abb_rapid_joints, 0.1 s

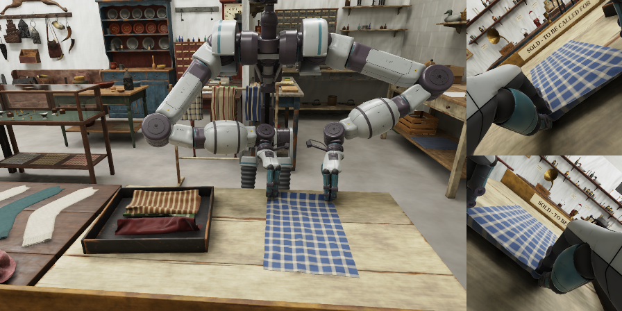R joints 61 32 -106 131 -22 -97 93, 421 29 835, 38 0 -93, 92 14 37, 0, tips 17 51 153, 31 62 155, 6 65 155. L joints 57 72 -98 137 -20 -64 96, 426 243 834, 27 1 -96, -96 10 -26, 0, tips 22 -53 154, 31 -67 156, 7 -59 154. Torso joints 534. Base. Camera 1499 11 1402, -93 -11 -36, -11 99 -2
T_ROB_R: MoveAbsJ [61.0,32.1,-106.5,130.7,-22.0,-97.3,93.4], vmax, fine, tool0;
T_ROB_R: g_MoveTo 0.0;
T_ROB_R: Set_thumb [17.2,50.8,153.3];
T_ROB_R: Set_index [31.1,62.2,154.9];
T_ROB_R: Set_middle [5.8,65.4,154.8];
T_ROB_L: MoveAbsJ [56.8,72.5,-98.4,137.4,-20.4,-64.0,96.1], vmax, fine, tool0;
T_ROB_L: g_MoveTo 0.0;
T_ROB_L: Set_thumb [21.9,-52.7,153.8];
T_ROB_L: Set_index [30.8,-67.4,155.6];
T_ROB_L: Set_middle [6.6,-59.1,153.8];
Set_torso [533.5];
Set_base [0.0,0.0,0.0];

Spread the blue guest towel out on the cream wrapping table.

T_ROB_R: MoveAbsJ [60.9,32.1,-106.5,130.7,-22.0,-97.3,93.4], vmax, fine, tool0;
T_ROB_R: g_MoveTo 0.3;
T_ROB_R: Set_thumb [22.2,57.8,150.8];
T_ROB_R: Set_index [29.9,58.1,153.1];
T_ROB_R: Set_middle [6.0,65.2,153.8];
T_ROB_L: MoveAbsJ [56.8,72.5,-98.4,137.4,-20.3,-64.0,96.0], vmax, fine, tool0;
T_ROB_L: Set_thumb [23.4,-71.7,146.3];
T_ROB_L: Set_index [29.3,-54.9,150.1];
T_ROB_L: Set_middle [6.1,-58.1,151.8];
Set_base [-0.1,-0.1,0.0];
